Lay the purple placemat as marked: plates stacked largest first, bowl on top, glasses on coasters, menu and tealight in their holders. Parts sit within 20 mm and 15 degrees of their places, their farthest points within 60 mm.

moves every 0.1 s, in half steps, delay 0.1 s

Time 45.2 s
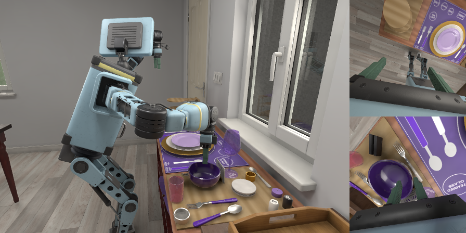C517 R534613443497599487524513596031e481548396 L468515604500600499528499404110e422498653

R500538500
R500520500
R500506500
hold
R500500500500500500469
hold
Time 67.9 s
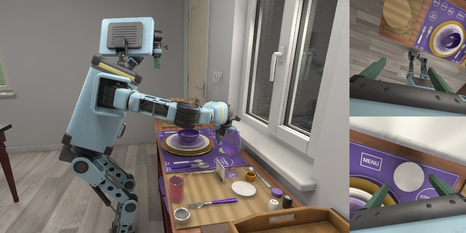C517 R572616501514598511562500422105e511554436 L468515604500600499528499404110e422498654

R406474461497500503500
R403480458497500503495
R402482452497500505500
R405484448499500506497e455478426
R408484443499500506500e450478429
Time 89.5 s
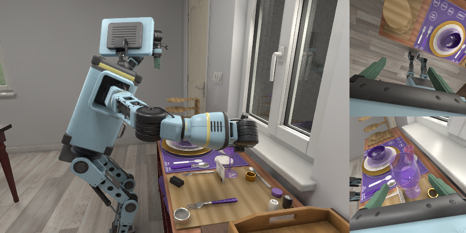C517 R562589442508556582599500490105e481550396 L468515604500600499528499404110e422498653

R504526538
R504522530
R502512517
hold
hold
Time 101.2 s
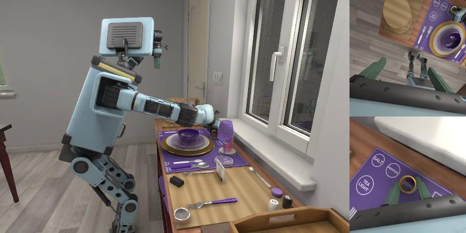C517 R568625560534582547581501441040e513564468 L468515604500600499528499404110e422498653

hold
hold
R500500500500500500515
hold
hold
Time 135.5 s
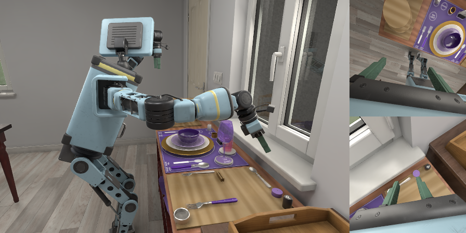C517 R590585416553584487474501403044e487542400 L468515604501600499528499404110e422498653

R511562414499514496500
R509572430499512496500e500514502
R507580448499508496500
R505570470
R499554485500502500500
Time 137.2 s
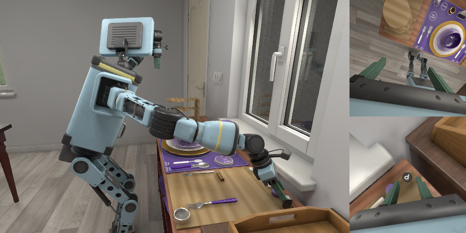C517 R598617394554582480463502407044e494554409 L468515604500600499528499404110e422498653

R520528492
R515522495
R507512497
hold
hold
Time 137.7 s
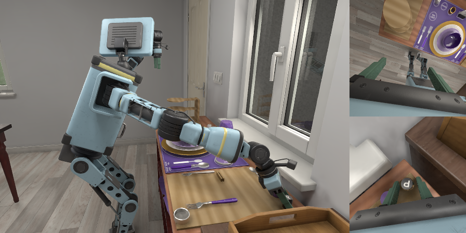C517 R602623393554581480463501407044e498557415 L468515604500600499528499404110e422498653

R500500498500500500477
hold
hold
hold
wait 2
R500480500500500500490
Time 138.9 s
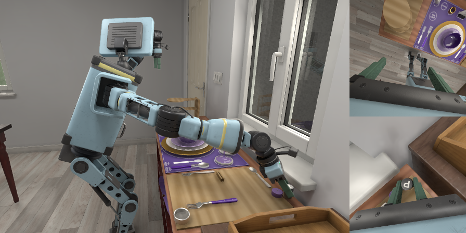C517 R601608395555581480465501406028e494549408 L468515604500600499528499404110e422498653

R488426573501486506500
R486438583501484506500e494470490
R486446591501482506500e502472498
R485452595501482506500
R484460599501480506500
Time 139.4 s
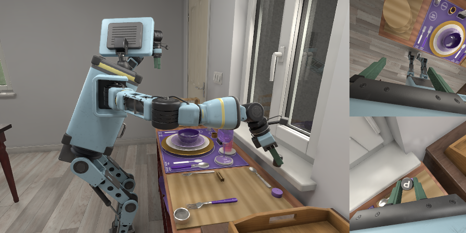C517 R597589416553584488479500402028e493541406 L468515604501600499528499404110e422498654

R484464601501480506500
R484464601501480506500
R483466603501478504500
R481472604501478504500
R481476604501478504500
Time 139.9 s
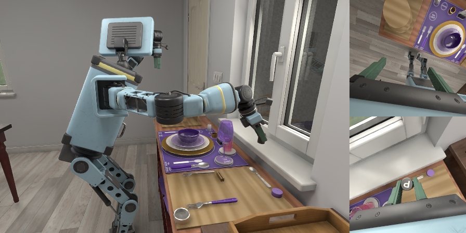C517 R592579444550587499498499400028e497539410 L468515604500600499528499404110e422498654

R483480605501478504500e521486527
R482484607502478502500
R482488609502478502500
R482492607502478502500
R482496607502478500500
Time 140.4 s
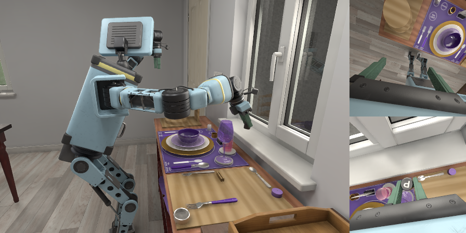C517 R587575473547588509519500402028e504537419 L468515604500600499528499404110e422498654

R480502606502478500500
R480506606504478501500e525498544
R482508607504478501500e524498548
R483512605502478498500e525504553
R482516607502478498500e523508554
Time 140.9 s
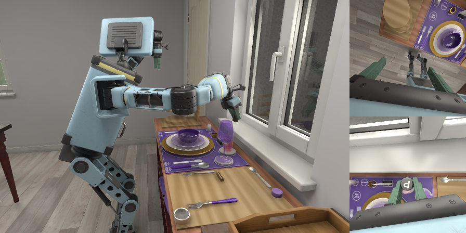C517 R582576502543588521539502408028e511537432 L468515604500600500528499404110e422498654

R481522604502478498500
R481524604503478497500
R482530600503478497500
R482534600503480497500
R482536600503480497500
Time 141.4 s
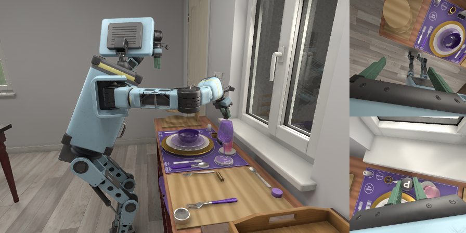C517 R576583531540586531557503418028e516542449 L468515604500600500528499404110e422498653

R482540598503480497500
R485542597503480495500
R483546595503480495500e501524570
R483548593505482495500e497522569
R484552589505484495500
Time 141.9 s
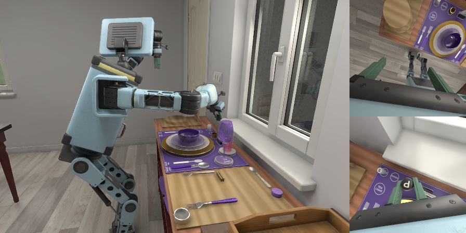C517 R571594558536584540572502431028e516548469 L468515604500600500528499404110e422498653

R486564581503484495500
R486572573503484495500
R490574553503490497500
R495570530500494498500
R497560512
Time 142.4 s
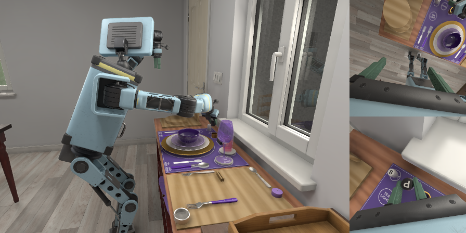C517 R568613577534582547580501440028e512559485 L468515604500600499528499404110e422498654

R499546504
R500538500
R500530498
R500518500
hold
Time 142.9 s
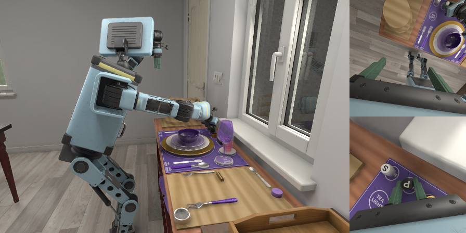C517 R568624578533582547581501441028e510564487 L468515604500600499528499404110e422498654

hold
hold
R500500500500500500515
hold
hold
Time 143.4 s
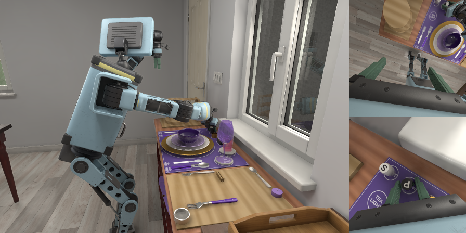C517 R568624578534582547581501441043e509564487 L468515604500600499528499404110e422498654

hold
R500498498
R500482498
R500462500
R500444500
R498434498
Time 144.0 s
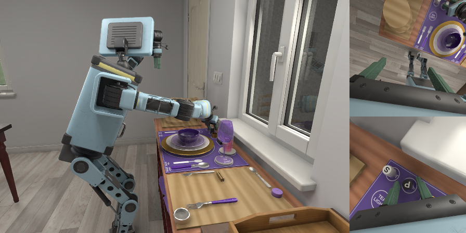C517 R568617577534582547581501441043e511560485 L468515604500600499528499404110e422498654

R505430479500504500500
R510434457500506502500
R512438435499510504500
R516438420497512505503
R518440412497514505500
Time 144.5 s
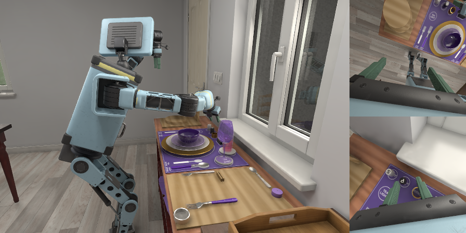C517 R570599564535583544576502435047e516551471 L468515604500600499528499404110e422498654

R518444410497514505500
R518450408497514505500
R519452406497514505500e497468430
R519456404499514506500e495468431
R520460400497516505503
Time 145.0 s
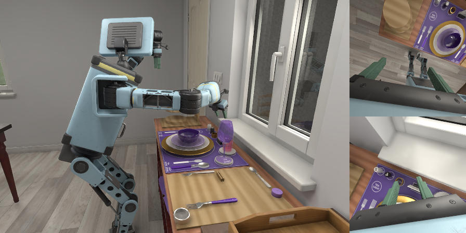C517 R576585539537585537567504425046e516543452 L468515604500600499528499404110e422498654

R521466398497516503500
R521468398497516503500
R521474396497516503500
R519480398497516503500
R520488394497516503500
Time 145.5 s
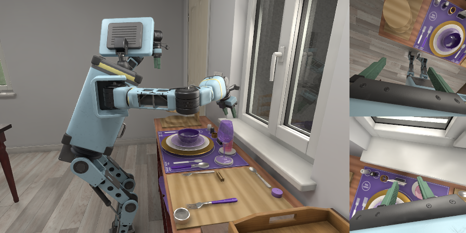C517 R581577510539587529554504416049e511539434 L468515604500600499528499404110e422498653

R522492394497516503503
R522498392497518503500
R522502394498518502500e476494454
R522510394498518502500
R522514392498516502500
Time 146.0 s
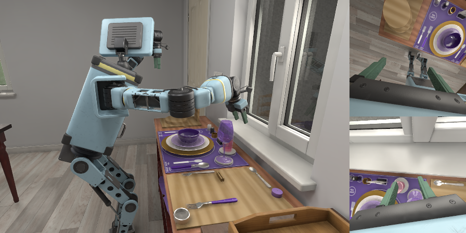C517 R587577481541589521540503408052e505538421 L468515604500600499528499404110e422498653

R520522394498516502500
R521526396498518502503
R521532398498518500500
R520536400498516500500
R517550405498514500500
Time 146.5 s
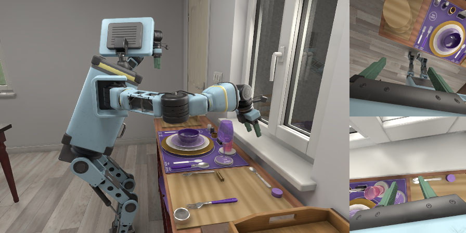C517 R593584453543589513525502403055e500541413 L468515604500600499528499404110e422498653

R516562418498514500500
R513580433498512500500
R511590451498508500500e498524502
R507594469
R504588482500502500500
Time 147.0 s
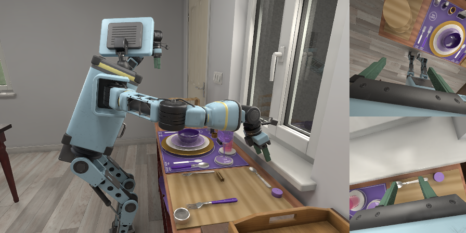C517 R597606436544589508516501401055e498548412 L468515604501600499528499404110e422498654

R500570492
R500544498
R500522500
hold
hold
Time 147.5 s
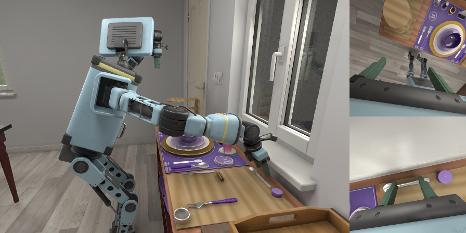C517 R597617435544589508516501401055e499553414 L468515604500600499528499404110e422498654

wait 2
R504510501
R510520502
R514530503
R516532503
R514528503
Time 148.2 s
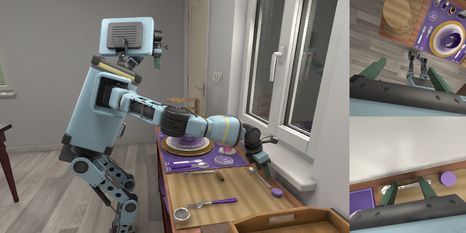C517 R599622436544590508516501401055e501556419 L468515604500600499528499404110e422498654

R508520500
R496510499
R484502498
R470500495
R462500494
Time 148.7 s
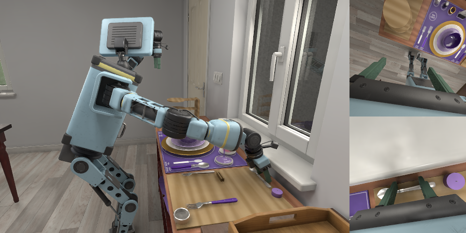C517 R598626436544589508515501401055e500556417 L468515604500600499528499404110e422498654

R459502493
R459502493
R462500494
R470500495
R484500498
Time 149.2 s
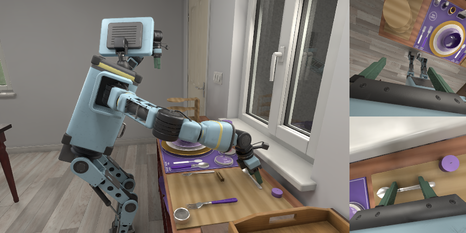C517 R588626434544589508515501401055e492554407 L468515604500600499528499404110e422498654

R494500501500500500500
R500500500
hold
R502498500
R504482501
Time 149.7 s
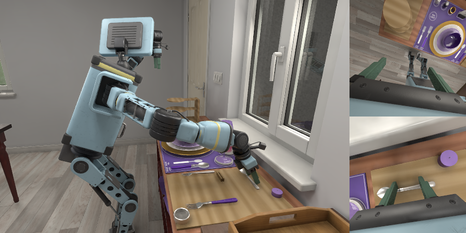C517 R587626434544589508515501401055e492554406 L468515604500600499528499404110e422498654

R506466501
R504466501498498500500
R502476500498494502497
R500484500493486505500
R498490502488478506500
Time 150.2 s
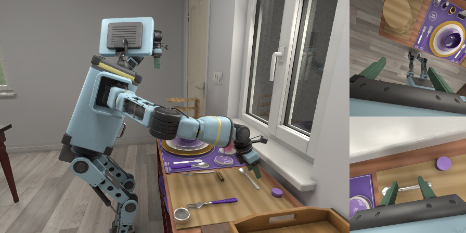C517 R587618434543590508521498402052e492552406 L468515604500600499528499404110e422498654

R496496501486472507500
R496498501486468509494e512490511
R498498502486466509500
R496498499486466509497
R496500499486466509500
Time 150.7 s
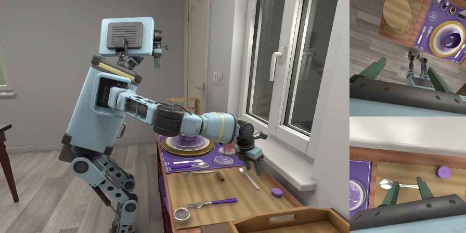C517 R586618434534594506549488414043e495550409 L468515604500600499528499404110e422498654

R496500501488466508497
R496500501488466508500
R496498501488466510497
R496498501488464510500
R496500501490464508497
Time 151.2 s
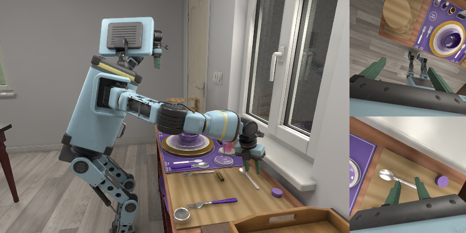C517 R585617434524597505575484436037e498550412 L468515604500600499528499404110e422498654

R496500501492464508500
R496498499492464510497
R496498499492464510500
R498500502492464508497
R496500501492464508500
